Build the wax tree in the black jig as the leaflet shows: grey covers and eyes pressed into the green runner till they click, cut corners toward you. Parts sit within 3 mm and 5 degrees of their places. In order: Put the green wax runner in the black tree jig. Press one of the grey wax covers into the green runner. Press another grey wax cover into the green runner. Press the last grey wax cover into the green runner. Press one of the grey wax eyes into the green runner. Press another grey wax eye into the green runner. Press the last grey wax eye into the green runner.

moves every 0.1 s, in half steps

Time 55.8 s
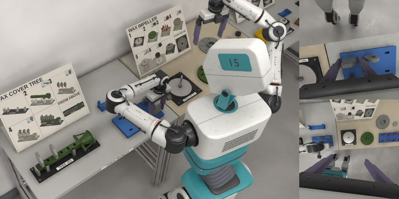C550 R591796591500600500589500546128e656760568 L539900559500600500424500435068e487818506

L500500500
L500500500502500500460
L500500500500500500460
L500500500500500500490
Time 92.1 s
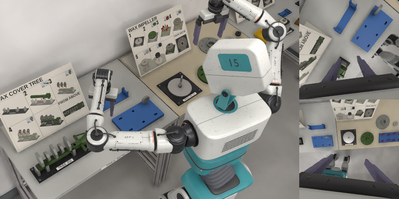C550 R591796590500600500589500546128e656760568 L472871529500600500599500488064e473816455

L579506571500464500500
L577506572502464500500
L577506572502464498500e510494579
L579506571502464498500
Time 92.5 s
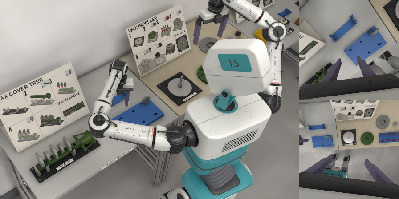C550 R591796591500600500589500546128e656760568 L492872547500600500598500519064e473816472

L579504571502464500500
L577506572500464500500
L577506572500464500500
L577506572502464500500
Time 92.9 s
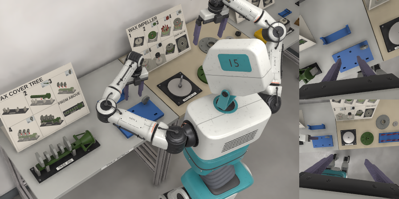C550 R591796591500600500589500546128e656760568 L509873562500600499589501545064e479816492

L577508572502464500500
L570518565502468500500e542498569
L558530552502474500500
L535538533502484500500
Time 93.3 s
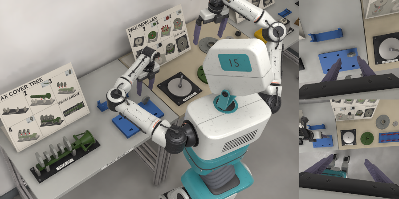C550 R591796591500600500589500546128e656760568 L523878575499600499577501563064e488816508

L516546516502492498500
L505542505
L500534502
L500520500
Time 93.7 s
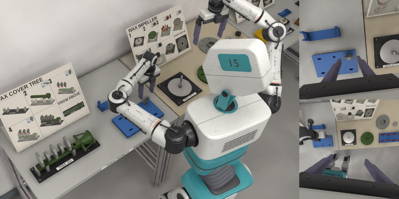C550 R591796590500600500589500546128e656760568 L524887576500600500576500565064e490821509

hold
hold
hold
L500516498500500500503
L500536498500500502497
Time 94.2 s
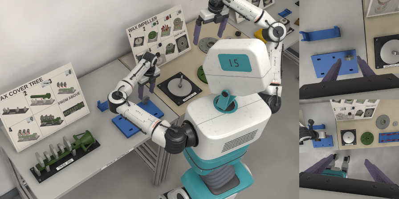C550 R591796591500600500589500546128e656760568 L524887576500600500576500565064e490822509

L500548498
L500550500
L500546500500500500507
L500536500
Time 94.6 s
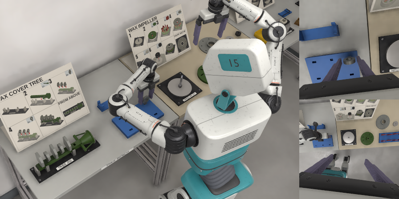C550 R591796591500600500589500546128e656760568 L524898576499600500576500565061e490827509

L500520500
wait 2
L500500500500500500460
L500500500500500500460
L500500500500500500460
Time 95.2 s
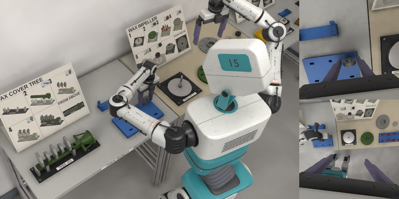C550 R591796591500600500589500546128e656760568 L524901576499600500576500565061e490828509

hold
L500500500500500500460
L500500500500500500490
L500498500500500500490
L500488500500500500490
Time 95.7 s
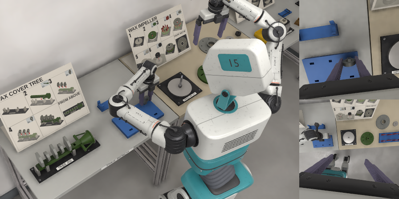C550 R591796591500600500589500546128e656760568 L524901576499600500576500565047e490828509

L500474500
L500466500e498476502
L500466500
L500478500
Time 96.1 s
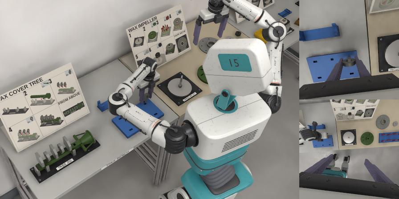C550 R591796590500600500589500546128e656760568 L524895576499600500576500565047e490824509

hold
hold
hold
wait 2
L500478500
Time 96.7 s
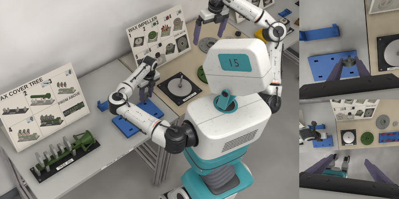C550 R591796591500600500589500546128e656760568 L524894576499600500576500565047e490824509

L500452500
L495426497500502500500
L488414490500506500500
L467428470498518500500
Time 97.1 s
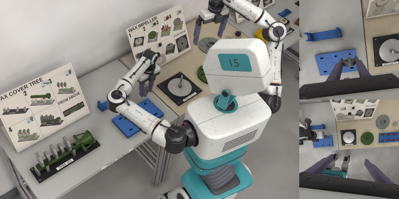C550 R591796591500600500589500546128e656760568 L523879575499600501577500563047e489818508

L446454449498528498500
L432478437500534498500
L430494433500538500500e459494425
L430502433498538500500
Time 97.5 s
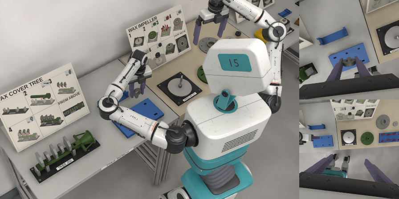C550 R591796590500600500589500546128e656760568 L509873562500600501591500542047e480816494

L430500433498538500500
L428500434498538500500
L428500434498538502500
L430502433498538502500
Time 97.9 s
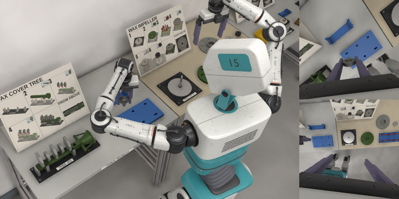C550 R591796590500600500589500546128e656760568 L494873548500600500599500515047e474817476

L430502433498538500500
L428500434498538500500
L428500434500538500500
L428500434500538500500e504496427
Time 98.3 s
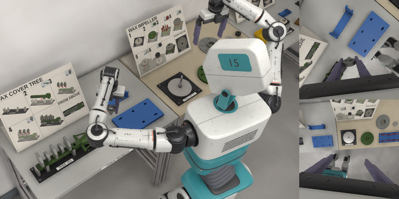C550 R591796591500600500589500546128e656760568 L478873534500600500599500486047e472817459

L428500434500538502500e507494434
L428500434498538502500e507496438
L430500433498538500500
L430500433498538500500
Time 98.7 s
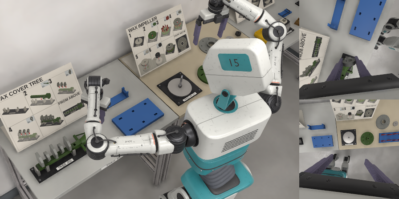C550 R591796591500600500589500546128e656760568 L464873521500600500592500462047e474817446

L430502433500538502500
L428500434500538502500
L428502436500538502500
L435516441498536502500
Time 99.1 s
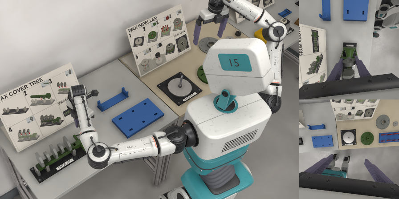C550 R591796590500600500589500546128e656760568 L447873505500600500575500434047e476817436

L446532449498530502500
L467540468500518500500
L486540486
L496536499500502502500
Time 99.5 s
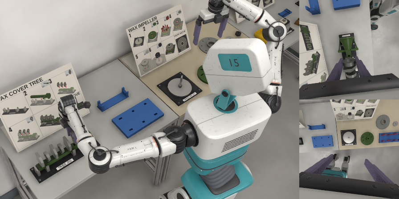C550 R591796590500600500589500546128e656760568 L439881497500600500565500424047e477818433

L500530502
L502516502
L500504500
hold
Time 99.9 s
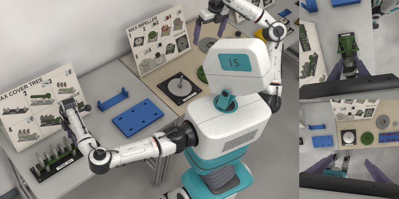C550 R591796591500600500589500546128e656760568 L439885497500600500565500424047e477818432

hold
L500504500
L500508502500500498500
L500510502
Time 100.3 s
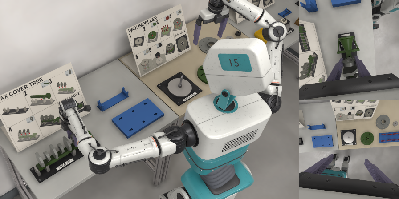C550 R591796590500600500589500546128e656760568 L439886497500600500565500424047e477818433

L500510500
L500512500
L500512500
L500508500
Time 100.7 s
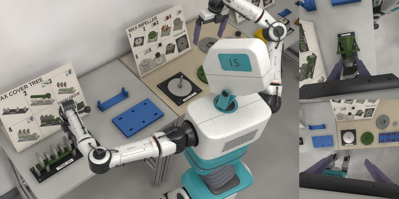C550 R591796591500600500589500546128e656760568 L439889497501600500565500424047e477818433

hold
hold
L500504500
L500508500
L500510500
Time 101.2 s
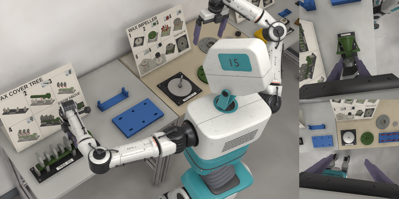C550 R591796591500600500589500546128e656759568 L439889497500600500565500424047e477818433

L500510500
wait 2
L500506500
L500500500
L500498500
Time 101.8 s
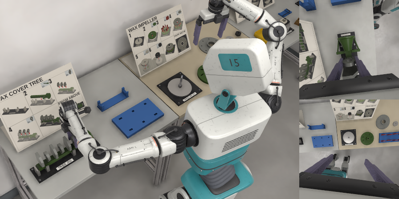C550 R591796591500600500589500546128e656760568 L439889497501600500565500424047e477818433

L500494500
hold
hold
hold
L500500500
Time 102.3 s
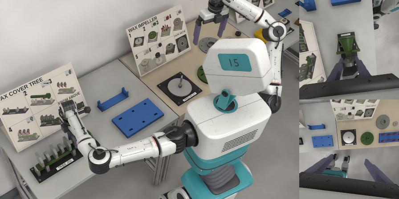C550 R591796591500600500589500546128e656760568 L439889497501600500565500424047e477818433

L500502500500500500516
L500502500
hold
hold
